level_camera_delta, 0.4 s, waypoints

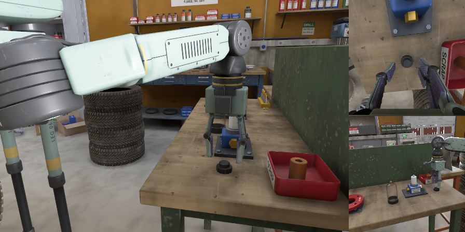R 111 226 510, 0 100 0, 94 0 -35, 56. Camera 1157, -1 27 96, 100 2 0

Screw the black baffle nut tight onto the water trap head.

R501503500500499500500
